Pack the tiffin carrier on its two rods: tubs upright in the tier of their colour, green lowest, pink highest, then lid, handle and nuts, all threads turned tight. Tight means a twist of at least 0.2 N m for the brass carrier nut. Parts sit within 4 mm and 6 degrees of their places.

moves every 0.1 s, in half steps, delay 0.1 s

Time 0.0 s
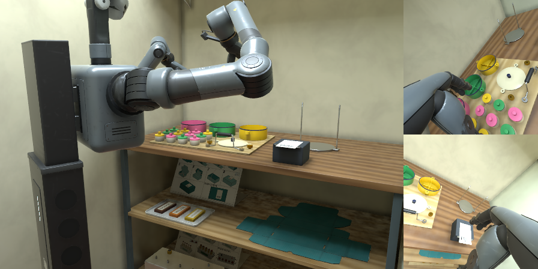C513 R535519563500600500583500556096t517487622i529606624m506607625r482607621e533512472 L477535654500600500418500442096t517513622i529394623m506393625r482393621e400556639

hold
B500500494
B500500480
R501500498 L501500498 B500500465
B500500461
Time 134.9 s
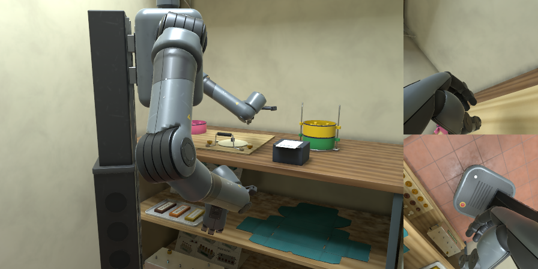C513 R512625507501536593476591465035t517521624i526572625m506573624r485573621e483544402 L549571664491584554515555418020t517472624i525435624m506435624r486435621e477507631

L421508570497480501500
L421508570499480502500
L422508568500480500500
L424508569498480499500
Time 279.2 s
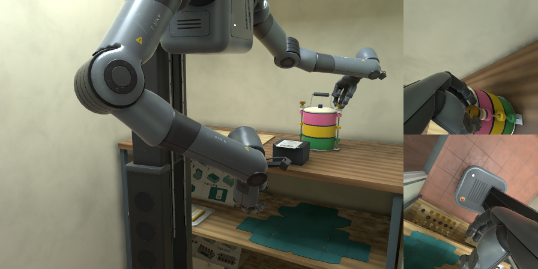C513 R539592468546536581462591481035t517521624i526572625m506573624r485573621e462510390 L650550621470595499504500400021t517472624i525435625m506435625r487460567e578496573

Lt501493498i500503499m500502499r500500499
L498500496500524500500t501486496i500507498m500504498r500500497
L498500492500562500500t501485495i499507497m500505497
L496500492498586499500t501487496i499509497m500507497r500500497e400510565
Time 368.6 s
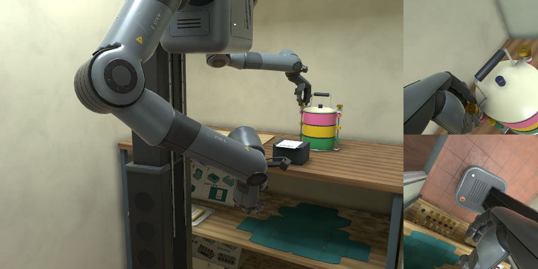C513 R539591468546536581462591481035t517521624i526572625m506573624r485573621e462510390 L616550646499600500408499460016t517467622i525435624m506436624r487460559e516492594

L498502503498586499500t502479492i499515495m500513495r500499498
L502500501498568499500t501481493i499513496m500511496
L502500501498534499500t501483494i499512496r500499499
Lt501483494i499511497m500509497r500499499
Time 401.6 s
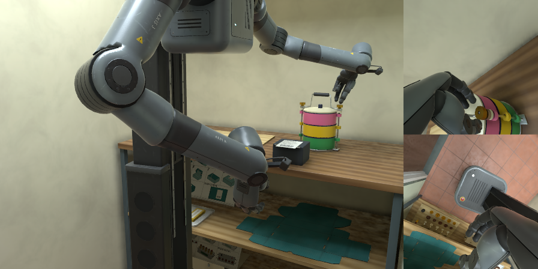C513 R539591468546536581462591481035t517521624i526572625m506573624r485573621e462510390 L650544621471595506481500402030t517476623i526430625m506430624r487460567e569485589

L498500499
L501504498498506499500
L504510498498514499500
L501520498500518500500
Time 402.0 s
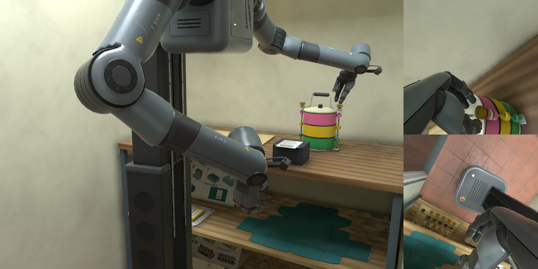C513 R539592468546536581462591481035t517521624i526572625m506573624r485573621e462510390 L650545621472596507476500403030t517476623i526430625m506430624r487460567e567485589

L498530499500516500500
L501526498498510499500
L501514498
L500504500500502500500
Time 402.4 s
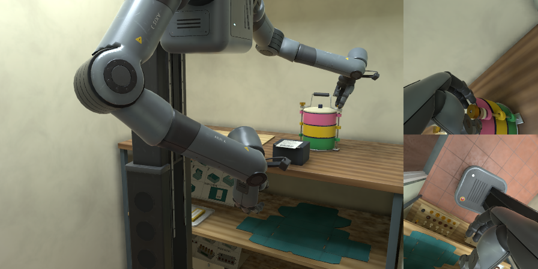C513 R539591468546536581462591481035t517521624i526572625m506573624r485573621e462510390 L650550621472596509468499405030t517476623i526430625m506430624r487460567e566486590

L500500500
hold
Lt500495500i500505500m500505500
L499498502503500499500
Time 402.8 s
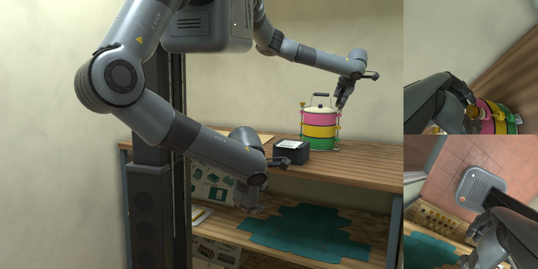C513 R539591468546536581462591481035t517521624i526572625m506573624r485573621e462510390 L650550621472596509468500405028t517475623i525431625m506431624r487460567e566486590

L499496502i499505500m500505500
L500498500500502500500t500499500i499506500m500505500
Lt500501500i500501500m500505500
L498500499500504500500m500505500
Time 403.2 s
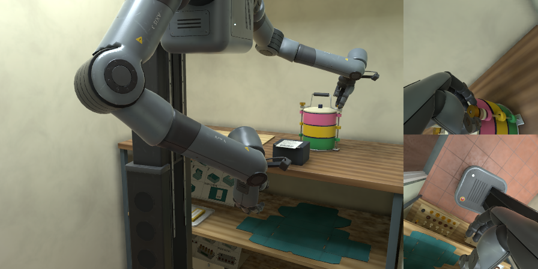C513 R539592468546536581462591481035t517521624i526572625m506573624r485573621e462510390 L650550621472596510467501406021t517474624i525436625m506437625r487460567e565486590

L498500499500518500500t501493499i500506499m500502499
L498500496500542500500t502480494i499512496m500507496r500500498
L498500496500556500500t502474491i499515495m500510494r500500497e451466537
L497500498498560499500t502476492
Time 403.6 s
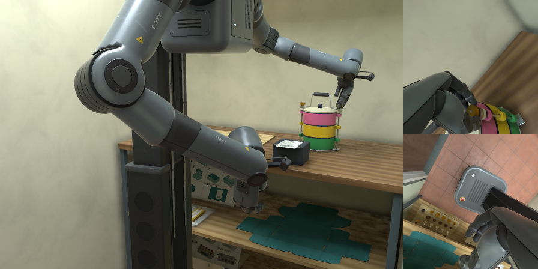C513 R539592468546536581462591481035t517521624i526572625m506573624r485573621e462510390 L650550621476595518442501418017t517471623i525437625m506439624r487460565e559482595

L496498499498560499500t502475491i499515495m500511495r500500497
L497498501500562500500t502472489i499517494m500513494r500500497
L497498501500560500500t503469487i498519493m500514493r500500497
L497498501500560500500t503468486m500515493r500500497
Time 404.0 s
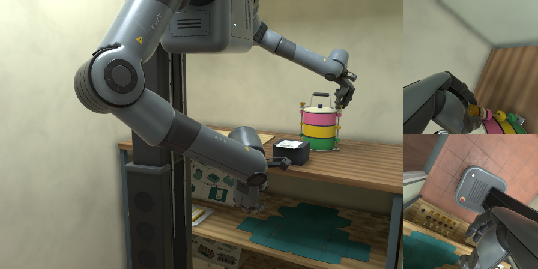C513 R539591468546536581462591481035t517521624i526572625m506573624r485573621e462510390 L650550620486595527412501453016t518470623i525437625m506439624r487460561e549474601

L497498501500548500500i498520493
Lr500499497
hold
L502498501500500500500
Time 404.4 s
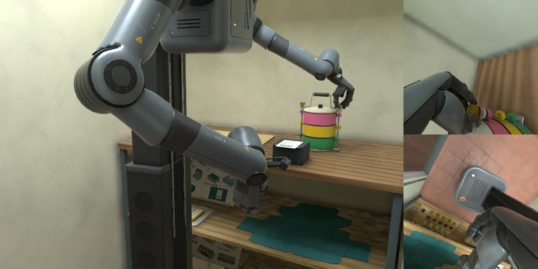C513 R539591468546536581462591481035t517521624i526572625m506573624r485573621e462510390 L650550620492595529404501472016t518470623i525437625m506439624r487459558e546470603

Lt502469487r500499499
Lt501483495i499510497m500508497
L500500500500498500500t500499500i500499500m500501500r500500501
Lt500501500m500499500r500501501
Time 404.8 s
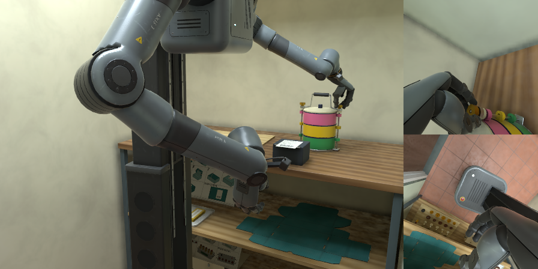C513 R539591468546536581462591481035t517521624i526572625m506573624r485573621e462510390 L650550620492595529404501471018t518472624i525435625m506438625r487458558e546470603

L500500500500498500500t500501500i500498500m500498500
L500500500500492500500t500501499i500498499m500498499e506498499
L501500498500480500500t500502500i500497500m500497500
L501500498500458500500t500505500i501494500m500494500r500501503
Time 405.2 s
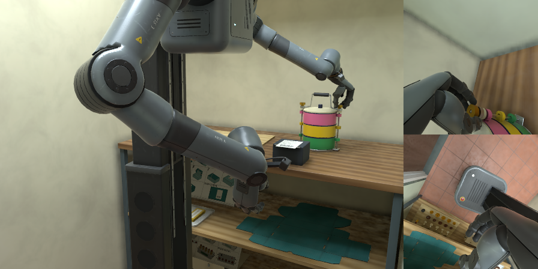C513 R539591468546536581462591481035t517521624i526572625m506573624r485573621e462510390 L650550620490595528407501464023t518473623i525433625m506436624r487459558e548471602

L503500499500432500500t499504500i500496500r500501506
L504500501502422501500t499502500i500499499
L506500502502428501500t499500500r500500505
L504500501500448500500
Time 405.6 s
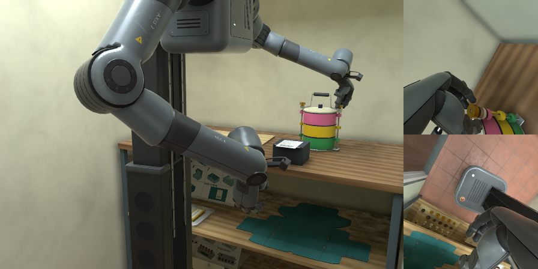C513 R539592468546536581462591481035t517521624i526572625m506573624r485573621e462510390 L650550621478596519438501422030t517477623i526430624m506431625r487460564e557481596

L501498498500476500500r500500502
Le508496498
Lr500500501
hold
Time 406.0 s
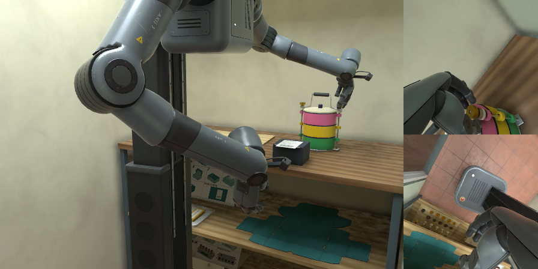C513 R539591468546536581462591481035t517521624i526572625m506573624r485573621e462510390 L650549621476596516446501416030t517477623i526431624m506431625r487460566e560482595

hold
L499504502501500503500t500496500i500503500m500505500
hold
L499502502t500496500i500503500m500505500
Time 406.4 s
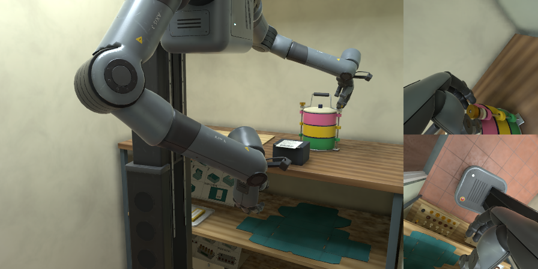C513 R539592468546536581462591481035t517521624i526572625m506573624r485573621e462510390 L650550621475595516446500416024t517474623i525433624m506434625r487460567e560482594

L500500500500502500500t500496500i500503500m500505500
L500500500500504500500t500501500i500503500m500505500
L500500500500508500500i500504500m500505500
L498500499500528500500t501493499i500502500m500503499
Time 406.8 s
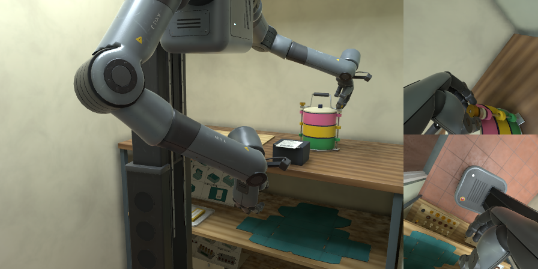C513 R539591468546536581462591481035t517521624i526572625m506573624r485573621e462510390 L650550621475595517443500418021t517474623i525435624m506438625r487460567e559482595

L497500498498550499500t502480494i499508497m500508495r500500498
L495500497498560499500t502475492i499510497m500510495r500500497
L497500498498558499500t502474490i499511496m500512494
L500498500500536500500t501473489i499514495m500514493r500500497
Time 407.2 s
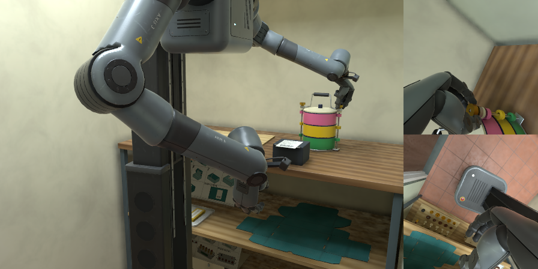C513 R538591468546536581462591481035t517521624i526572625m506573624r485573621e462510390 L650550621484595525415500447016t518470623i525435624m506439624r487460564e551475600

Lt502470488i499516494m500515492r500500497
L503498499500502500500t501471488r500500497
Lr500500497
L502498501498502499500r500500497
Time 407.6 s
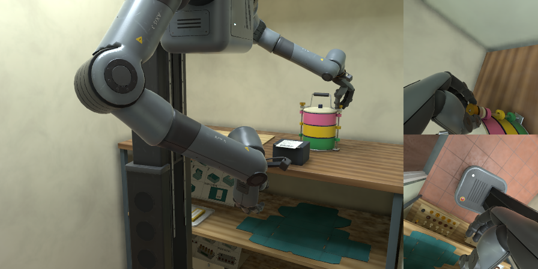C513 R539591468546536581462591481035t517521624i526572625m506573624r485573621e462510390 L650550620485595526412500452016t518470623i525436624m506439624r487460560e550474601

L500498500500512500500
L500498500500522500500r500499498
L500498500500524500500
L498498499500526500500
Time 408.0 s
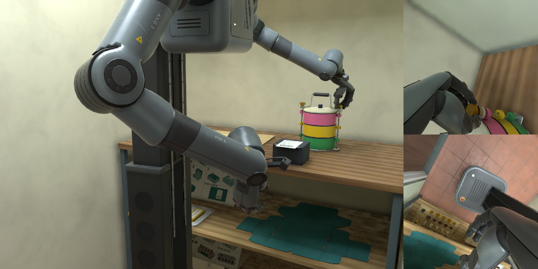C513 R539591468546536581462591481035t517521624i526572625m506573624r485573621e462510390 L650550620488595528407499463016t518470623i525436624m506439624r487459558e548472602

L500498500500526500500r500499499
L500498500498524499500e491478506
L500498500499516497500
hold
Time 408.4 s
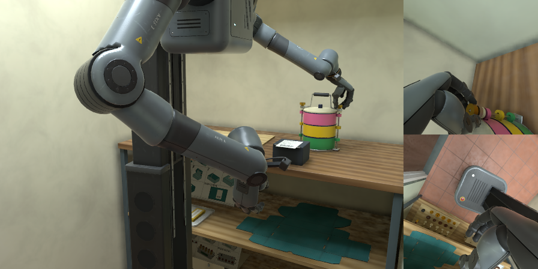C513 R539592468546536581462591481035t517521624i526572625m506573624r485573621e462510390 L650550620494596529402500479016t518470623i525436624m506439624r487458557e546468603

hold
Lt500477491i499512496m500511495r500499500
L503498499500498500500t500492498i500504499m500504499
Lt500501500i500499500m500499500r500501500
L501500498502496501500t500501500i500498500m500499500r500501500
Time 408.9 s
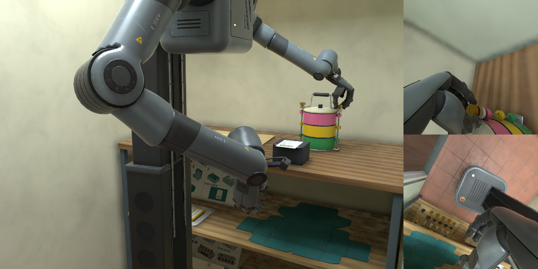C513 R539591468546536581462591481035t517521624i526572625m506573624r485573621e462510390 L650550620494596529402500478018t518472623i525435624m506439625r486458557e546468603

L499500497502482501500t500501500i500498500m500498500
L499500497500464500500t500501500i500498500m500498500
L504500498500432500500t500503499i500496500m500496499
L504500501500406500500t500503500e558556467
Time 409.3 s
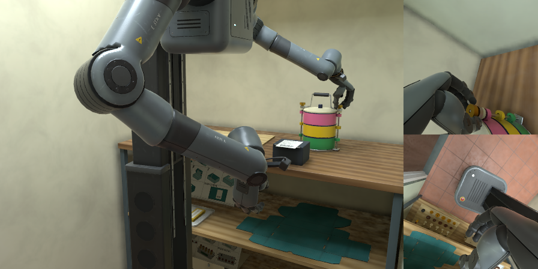C513 R539591468546536581462591481035t517521624i526572625m506573624r485573621e462510390 L650550620485596526413500450024t518474623i525432624m506435624r487458557e550475601

L506500502502406501500t500502500i500498500
L506500502503422502500i500501500m500497500r500500502
L503500499502454501500t499500500r500501505
Li500500501m500498501r500500506
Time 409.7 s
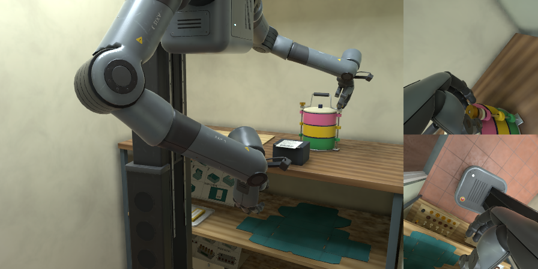C513 R539592468546537581462590481035t517521624i526572625m506573624r485573621e462510390 L651550620474596514453500412028t518476623i526431624m506431624r487459559e562484593

Lr500501506
Lr500501505
Lt500500501
Lr500500502
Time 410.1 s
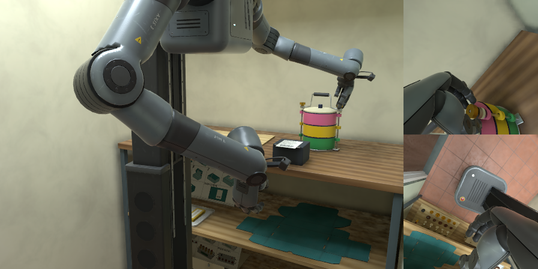C513 R538591468546536581462591481035t517521624i526572625m506573624r485573621e462510390 L650550621474596514454500411029t517476623i526430625m506431625r487460566e562484593

hold
L501500503
hold
hold
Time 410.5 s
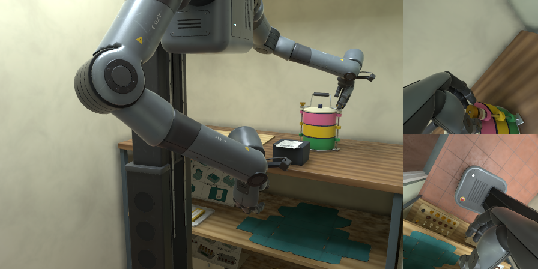C513 R539591468546536581462591481035t517521624i526572625m506573624r485573621e462510390 L650550621474595514454500411029t517476624i526430625m506431625r487460567e562484593

hold
hold
L499500497t500494500i499507500m500505500
L497498498
Lt500494500i499507500m500505500
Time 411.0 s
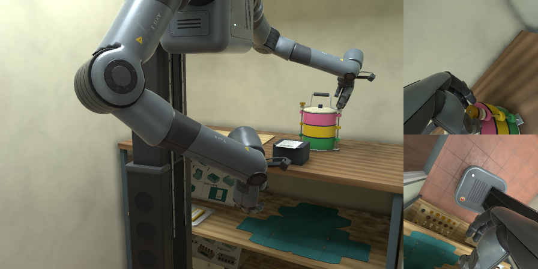C513 R539592468546536581462591481035t517521624i526572625m506573624r485573621e462510390 L650550621474595514454500411021t517472624i525435625m506434625r487460567e562484593

L498500499500502500500t500499500i500502499m500505500
L500500500500504500500m500506500
L498500499500508500500t501486496i499510497m500505497r500500499
L498500499500528500500t503473491i499516496m500510495r500500497
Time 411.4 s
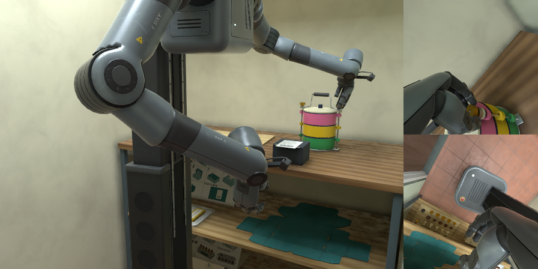C513 R539592468546536581462591481035t517521624i526572625m506573624r485573621e462510390 L650550621474595515452500413020t517472624i525435625m506437626r487460567e561483593

L497500498500550500500t503471489i499517495m500511494
L497498498498560499500r500500497
L498498499498558499500t502471488i499518493m500512494r500500497e462460527
L500498500500538500500t502468486i498520492m500514493r500500497
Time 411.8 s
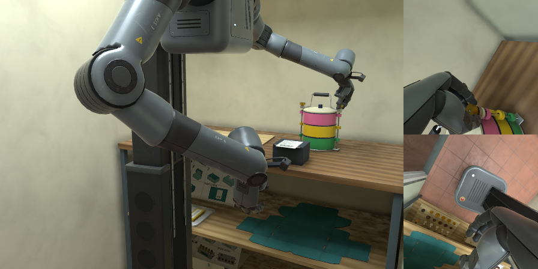C513 R539591468546536581462591481035t517521624i526572625m506573624r485573621e462510390 L650550620481595523423500436016t518469624i525436625m506437624r487460563e552477599

Lt503467485i498521492m500515493r500500497
Lr500500497
Lt503467485
L502498501501504498500r500499498
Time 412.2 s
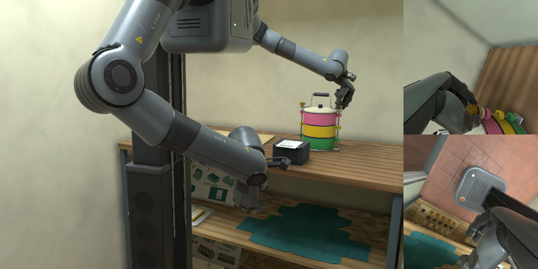C513 R539592468546536581462591481035t517521624i526572625m506573624r485573621e462510390 L650550620483595525417500444015t518469623i525437625m506438624r487460559e551475600

L499498502500522500500
L498498503498540499500
L498498503498548499500t502467485r500499499
L498496503501546498500
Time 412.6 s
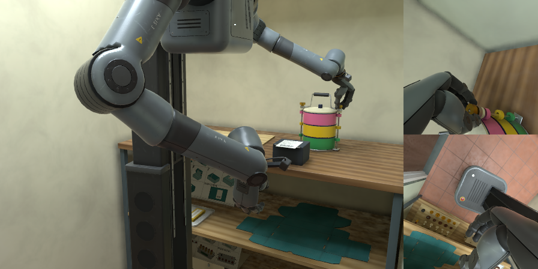C513 R539592468546536581462591481035t517521624i526572625m506573624r485573621e462510390 L650550620488596527407499462015t518469623i525436625m506438624r487459558e547471602

L499496502501530498500
hold
hold
L503498499t501475490i499516494m500511495r500499499
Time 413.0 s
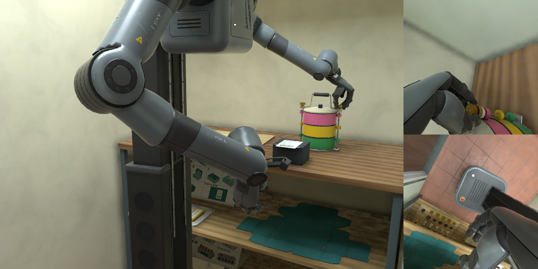C513 R539591468546536581462591481035t517521624i526572625m506573624r485573621e462510390 L650550620494595529402500479015t518468623i525436625m506437624r487458557e546468603

L503498499500498500500t500491498i500506499m500504499r500499500
L503498499t500501500i500499500m500499500r500501500
L503498499500496500500i500498500m500499500r500501501
L501498498500484500500t500501500i500498500m500498500
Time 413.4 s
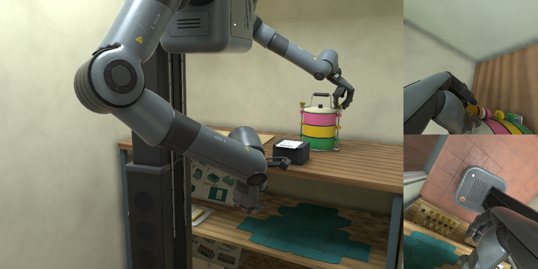C513 R539591468546536581462591481035t517521624i526572625m506573624r485573621e462510390 L650550620493595529403500478019t518471624i525435626m506436625r487458557e547469603

L501500498500466500500i500498500m500498500e514518493
L503500499500438500500t500504499i501494499m500494499r500500501
L504500501502414501500t500505499m500494499r500501505
L504500501502414501500i500497499m500497500r500501505
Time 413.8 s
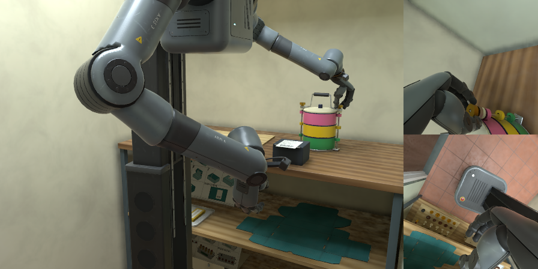C513 R538591468546536581462591481035t517521624i526572625m506573624r485573621e462510390 L650550620484596524417500445026t518474623i526431625m506432624r487458558e553477599

L506500502503428499500t499502500i500501500r500501506
L502500501502460501500r500501505
L498500499502486501500
Lt500499500r500500502
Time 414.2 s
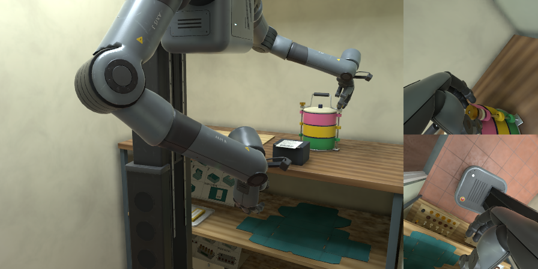C513 R539592468546536581462590481035t517521624i526572625m506573624r485573621e462510390 L651550620475595516448500415030t517477623i526430625m506430624r487460566e560483594

hold
hold
hold
L501500503t500496500i500505500m500505500
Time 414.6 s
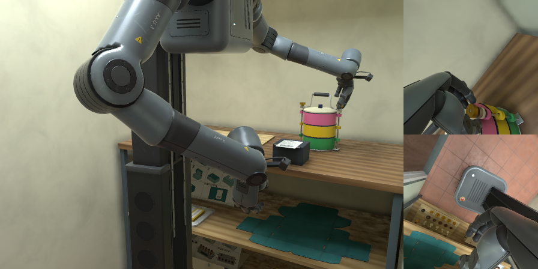C513 R539591468546536581462591481035t517521624i526572625m506573624r485573621e462510390 L650550621475595516448500415029t517476623i526430625m506430624r487460566e560483594

L499498504
Li499505500m500505500
L500500500498502499500t500500501i499505500m500505500
L501500498498504499500t500502500i500501500m500505500
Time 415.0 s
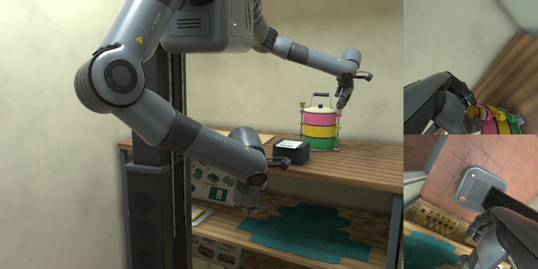C513 R539591468546536581462591481035t517521624i526572625m506573624r485573621e462510390 L650550621475595516448500415022t517473623i525435625m506436624r487460566e560483594

L501500498499510502500m500505500
L499500497499530502500t500493499i500505499m500503499
L497500498500550500500t501482495i499511497m500507496r500500497e461464529
L495500497499560497500t502477493i499512496m500509495
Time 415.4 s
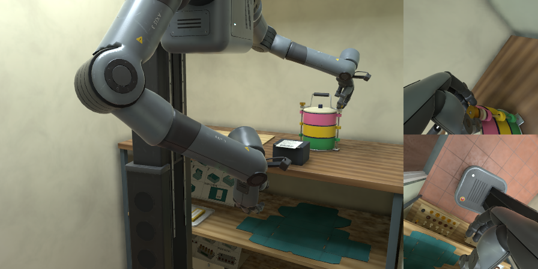C513 R539592468546536581462591481035t517521624i526572625m506573624r485573621e462510390 L651550621477595519434499425019t517473623i525437625m506439625r487460566e556479597

L497500498498556499500t502476492i499513496m500510495r500500497
L498498499500536500500t501474491i499515494m500512494r500500497
Lt500472489i499518493m500513493r500500497
Lt500469487i498520492m500515492r500500497
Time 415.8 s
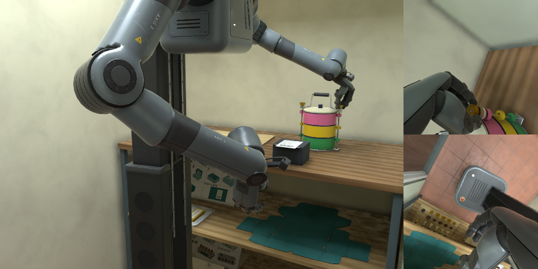C513 R539591468546536581462591481035t517521624i526572625m506573624r485573621e462510390 L650550621485595526413500450016t520471623i525437625m506439624r487460562e550474601

Lr500500497
L501498498500502500500m500514493
L500498500500512500500r500499498
L499498502498524499500
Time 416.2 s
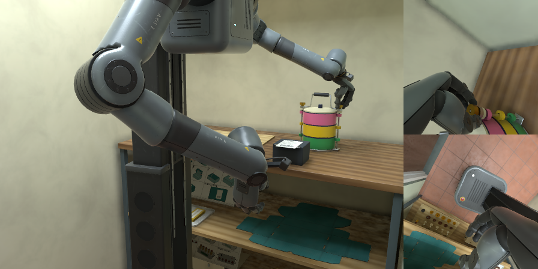C513 R539591468546536581462591481035t517521624i526572625m506573624r485573621e462510390 L650550621485595526413500451016t519470623i525437625m506440624r487460559e550473601

L499498502500528500500
L500500500500528500500t500469487r500499499
L500500500500528500500
L499498502500528500500
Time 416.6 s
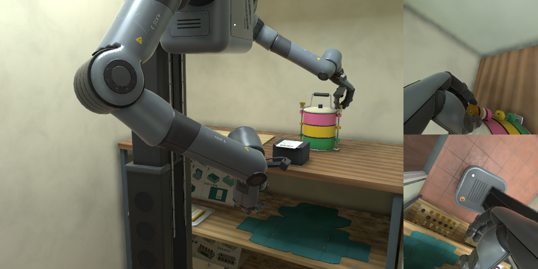C513 R539591468546536581462591481035t517521624i526572625m506573624r485573621e462510390 L650550621491596528405500470016t519470623i525437625m506440624r487458557e547470602

L499498502500518500500
hold
hold
L501498498t499476491i499515495m500511495r500499499
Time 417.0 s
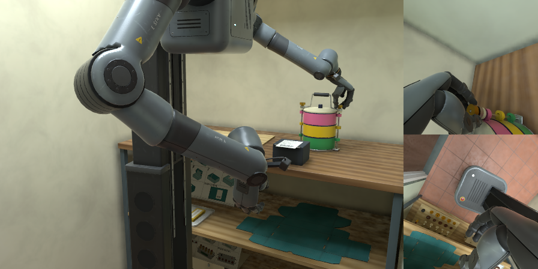C513 R539592468546536581462591481035t517521624i526572625m506573624r485573621e462510390 L650550620493596529402499480016t519470623i525437625m506440624r487458557e546468603

L502500497t499492498i500505499m500504499r500499500
L502500497500500500500t500501500i500499500m500499500r500501500
L501500498500496500500t500501500i500499500r500501501
L501500498500486500500t500501500i500498500m500498500
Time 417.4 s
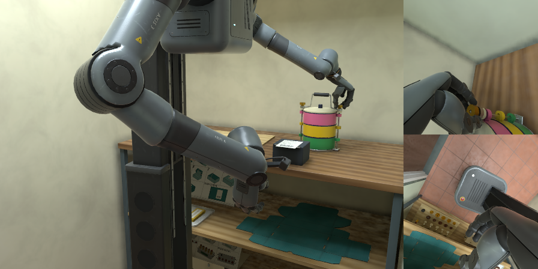C513 R539591468546536581462591481035t517521624i526572625m506573624r485573621e462510390 L650550620493596529403500476020t519473623i525435625m506438625r487458557e547469603

L501500498500474500500t500501500i500498500m500498500
L501500498500454500500t499504500i501495500m500493500r500500501e519526489
L503500499502432501500t499504500m500493500r500501505
L504500501502422501500t498502500r500502506
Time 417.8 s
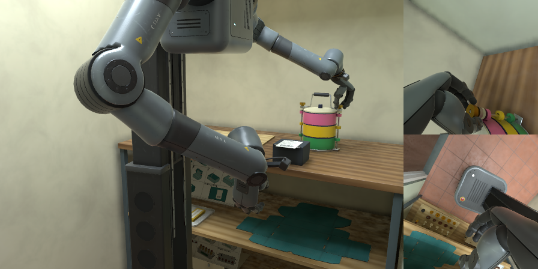C513 R538591468546536581462591481035t517521624i526572625m506573624r485573621e462510390 L650550620484596524416500446028t518476623i526431625m506432625r487459559e551475600

L504500501502422501500m500498500r500501506
L504500501502432501500r500500504
L502498501502444501500r500500503
L499498502502468501500
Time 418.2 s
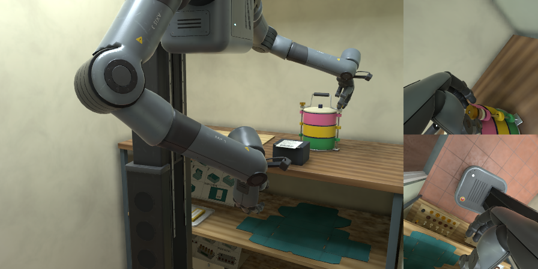C513 R539592468546536581462591481035t517521624i526572625m506573624r485573621e462510390 L651550621474596513454499411030t517476623i526430625m506430625r487460566e562484593

hold
hold
hold
hold
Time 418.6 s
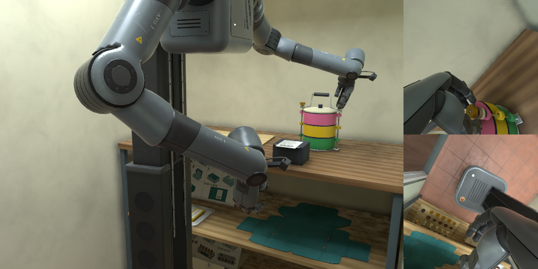C513 R539591468546536581462591481035t517521624i526572625m506573624r485573621e462510390 L650550621473595512457500410030t517476623i526430625m506430625r487460566e563485592

hold
hold
L499498502
hold
hold
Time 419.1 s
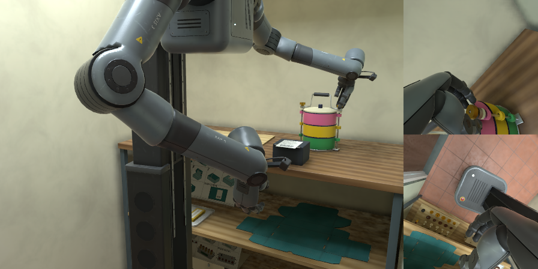C513 R539592468546536581462591481035t517521624i526572625m506573624r485573621e462510390 L650550621473595513457500410030t517476623i526430625m506430625r487460566e563485592

hold
L498502499t500496500i499507500m500505500
hold
L498500499501500498500t500496500i499507499m500505500
